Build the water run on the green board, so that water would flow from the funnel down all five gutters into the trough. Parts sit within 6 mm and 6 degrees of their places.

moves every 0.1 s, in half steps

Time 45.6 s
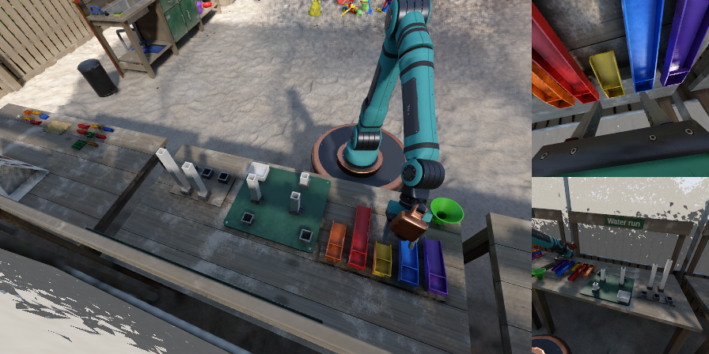C554 R583690316477578442593500464066

R563560420
R538554436
R517544454
R505528472
hold
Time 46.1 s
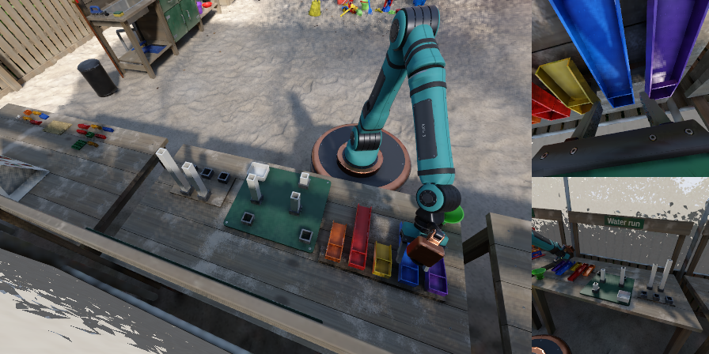C554 R594702302478578442593500464066

R499504496
hold
hold
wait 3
R497496504
hold
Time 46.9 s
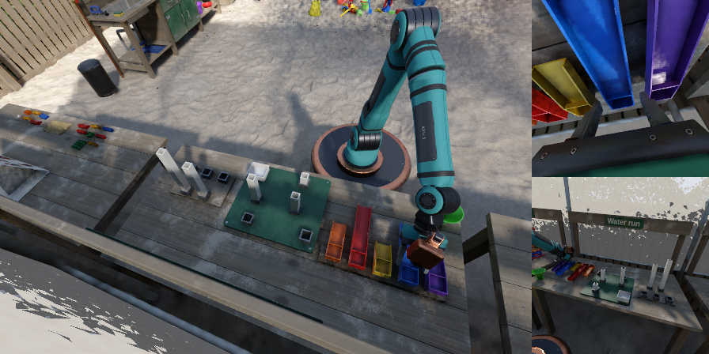C554 R594703301478578442594500465066

hold
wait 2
R497504495
R494514489
R490530478
R487540471
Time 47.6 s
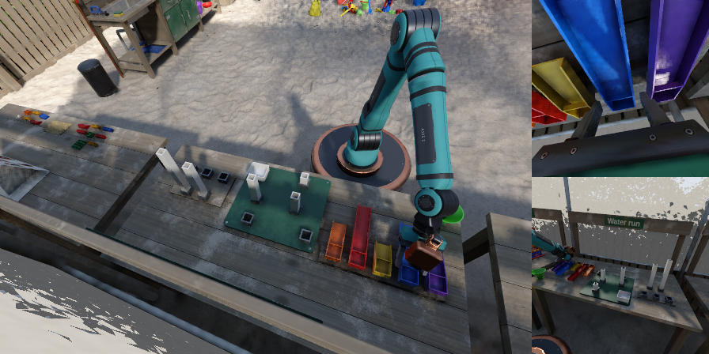C554 R593705300478578442594500465066

R487538471
R490530478
R494516487
hold
hold
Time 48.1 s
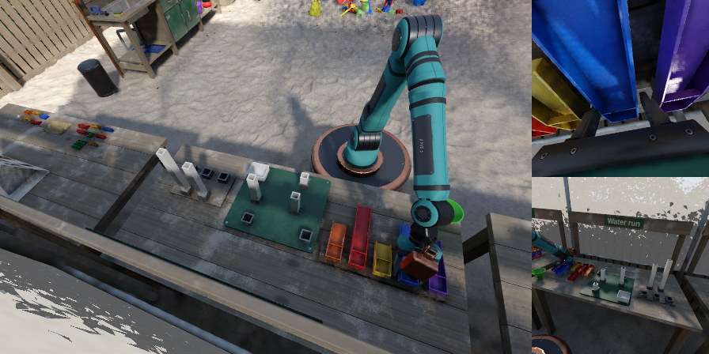C554 R591710295478578442594500465066

R498498502500500500472
hold
hold
hold
R500496502
R500486502
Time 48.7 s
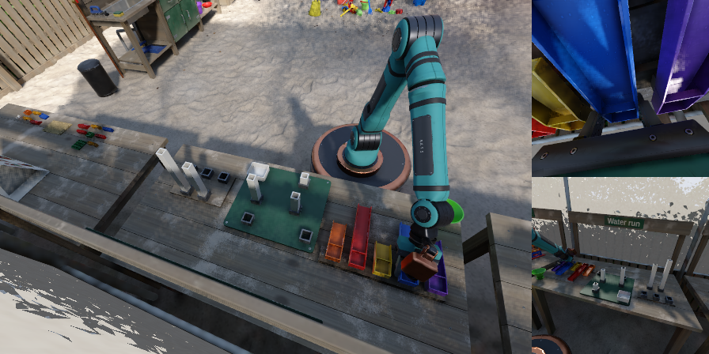C554 R591711295478578442594500465050

R502470502
R501448504
R501430508500498500500
R498410520500494500500
R497396536500488500500
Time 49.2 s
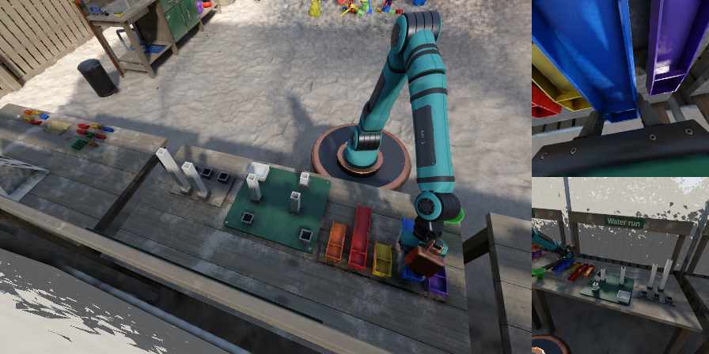C554 R591699296479578441594500466050

R493388560500478498500
R489388581500468498500
R482398598502458498500
R476412611502452498500
R464430619502448500500
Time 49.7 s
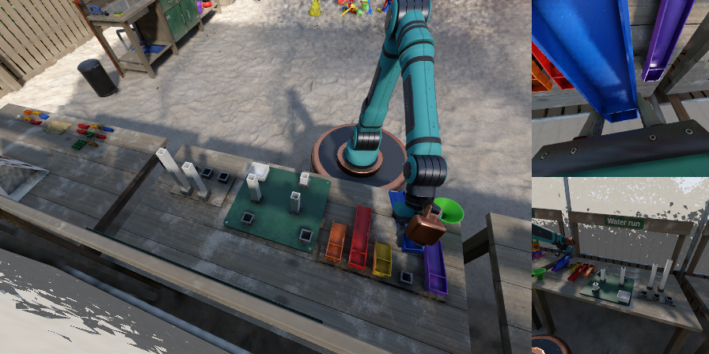C554 R588680313493579439599500489050

R455444622500448500500
R445456624500448500500
R437468623500448500500
R429478619502446500500
R422488618502446500500
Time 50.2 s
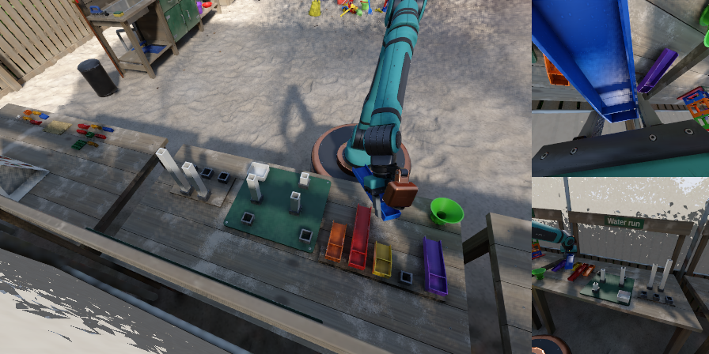C554 R577674334513579440598500521050

R416496615502446500500
R410502612502446500500
R407506609502448500500
R403510608504448501500
R401512608504448503500
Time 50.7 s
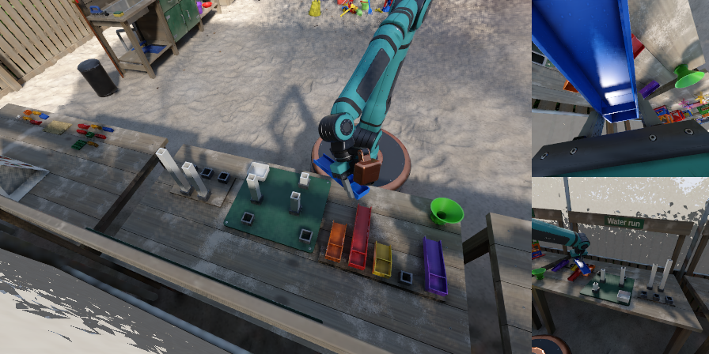C554 R558674358534580450583500556050

R399516606504446503500
R399518606504446503500
R399522608504446501500
R399526608504446501500
R401530608504448503500
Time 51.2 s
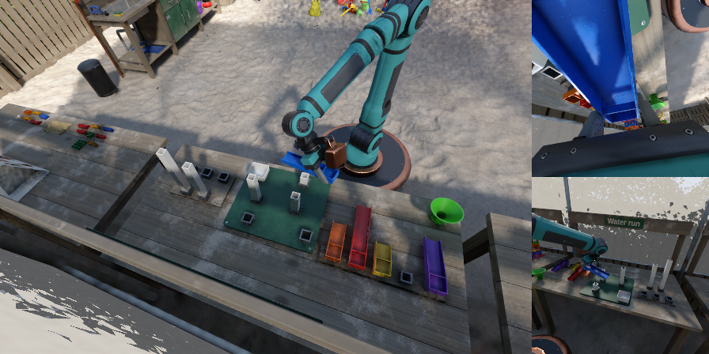C554 R538678378548580465557501582050

R403542608504452503500
R408552603504458503500
R423562588504468501500
R443568567504478501500
R466562543
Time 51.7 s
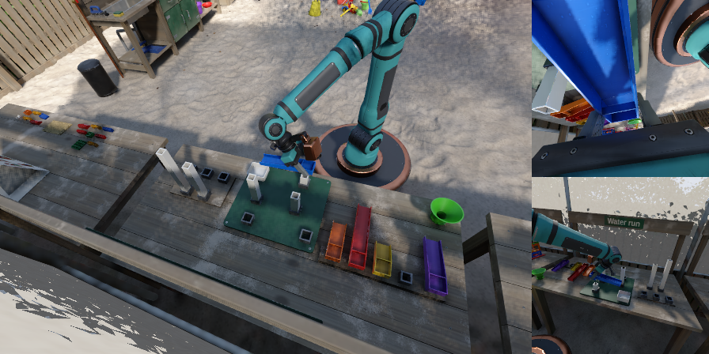C554 R522688395555581478537501593050

R482550523
R494530511
hold
hold
hold
hold
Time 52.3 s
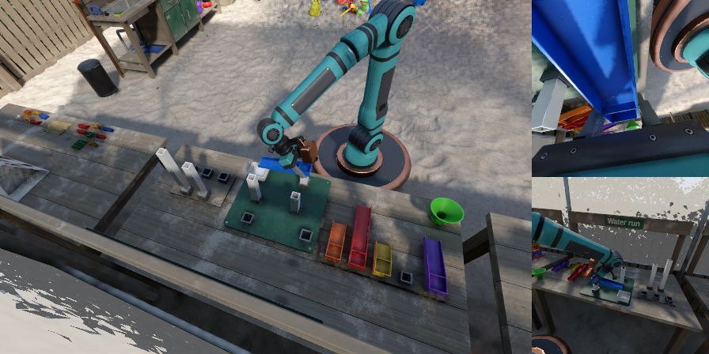C554 R520694397555581479535500594050

hold
hold
R504498499
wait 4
R502500500
R502502502
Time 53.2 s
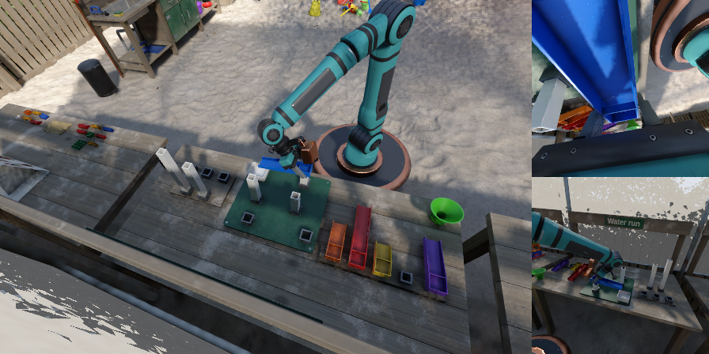C554 R521694396555581480535500594050

R502506502
R502508502
R502510500
R502512500
R502512500
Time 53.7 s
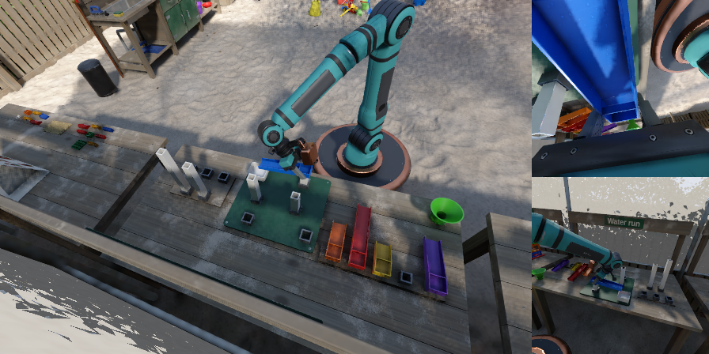C554 R521696396555581480535500594050

R502512502500500502500
R502512502
R502512500
R502512500
R502512500
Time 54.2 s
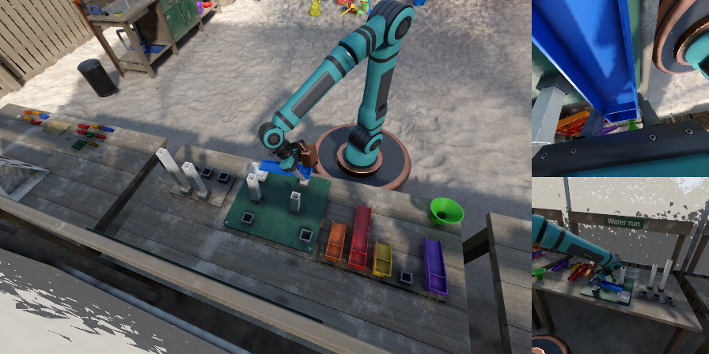C554 R521699396554581479535500594050

R502510500
R502510500
R502508502
R502506502
hold
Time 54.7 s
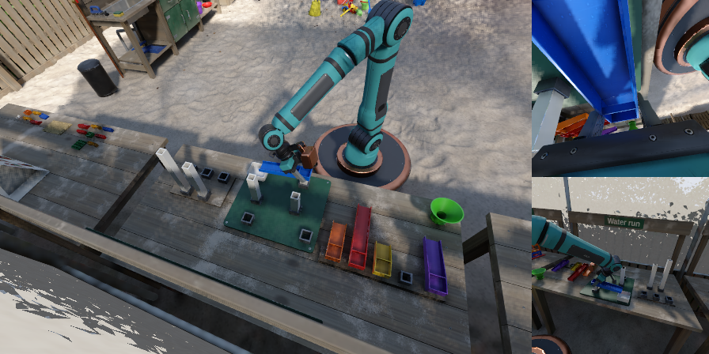C554 R521701397554581479535500594050

hold
hold
R502498500500500500516
hold
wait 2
R500492502
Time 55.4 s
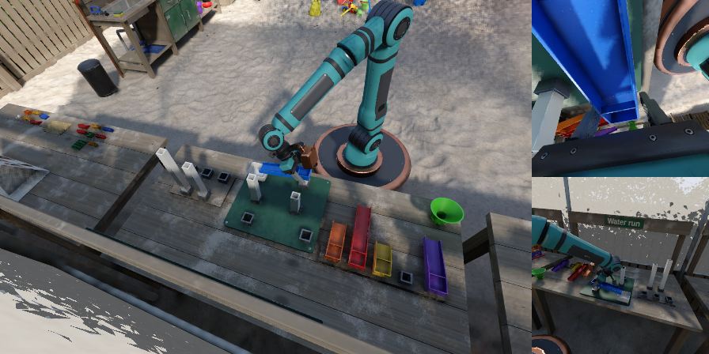C554 R520701396554581479535500594066

R493484505
R484464507500502500500
R474440509500504500500
R475418502500512500500
R486402485500522500500
